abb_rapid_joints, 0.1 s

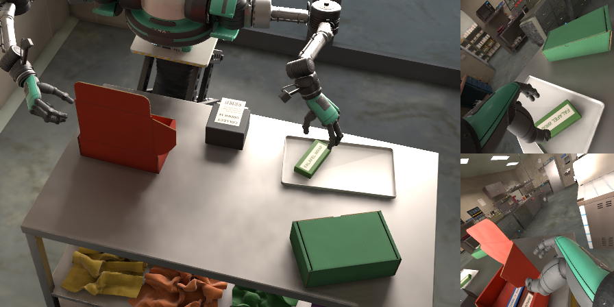R joints 91 68 -81 100 135 -33 23, 573 -136 169, -11 90 -42, 99 12 0, 53, tips 15 13 124, 24 81 126, 6 81 125, -9 40 66, -21 40 60. L joints 90 102 -71 111 59 -88 75, 410 580 115, 0 1 -100, -38 -92 -1, 71, tips 15 -4 124, 24 -90 125, 7 -90 125, -10 -40 66, -22 -39 59. Torso joints 202. Base. Camera 1796 602 1474, -67 -14 -73, -25 97 5
T_ROB_R: MoveAbsJ [91.3,67.6,-80.7,100.0,134.8,-32.6,22.5], vmax, fine, tool0;
T_ROB_R: g_MoveTo 52.6;
T_ROB_R: Set_thumb [15.2,13.0,124.2];
T_ROB_R: Set_index [23.5,80.5,125.7];
T_ROB_R: Set_middle [6.2,80.6,125.0];
T_ROB_R: Set_ring [-9.5,40.2,66.3];
T_ROB_R: Set_little [-20.9,39.6,59.6];
T_ROB_L: MoveAbsJ [89.6,101.9,-70.5,110.7,59.0,-88.3,75.0], vmax, fine, tool0;
T_ROB_L: g_MoveTo 71.2;
T_ROB_L: Set_thumb [14.8,-3.7,124.3];
T_ROB_L: Set_index [23.9,-90.0,125.0];
T_ROB_L: Set_middle [6.7,-89.8,124.6];
T_ROB_L: Set_ring [-9.8,-40.1,65.8];
T_ROB_L: Set_little [-21.6,-39.5,59.2];
Set_torso [202.0];
Set_base [0.0,0.0,0.0];

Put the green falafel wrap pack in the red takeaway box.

T_ROB_R: g_MoveTo 52.3;
T_ROB_R: Set_thumb [15.1,13.3,124.2];
T_ROB_R: Set_index [23.7,80.8,125.6];
T_ROB_R: Set_middle [6.4,81.4,124.5];
T_ROB_R: Set_little [-20.6,39.6,59.7];
T_ROB_L: MoveAbsJ [88.9,101.9,-70.8,111.5,58.2,-90.6,79.7], vmax, fine, tool0;
T_ROB_L: g_MoveTo 71.8;
T_ROB_L: Set_thumb [14.9,-3.3,124.3];
T_ROB_L: Set_index [23.9,-90.2,125.0];
T_ROB_L: Set_middle [6.7,-89.2,124.7];
T_ROB_L: Set_ring [-9.8,-40.2,65.9];
T_ROB_L: Set_little [-21.5,-39.5,59.2];
Set_base [0.0,-0.1,0.0];
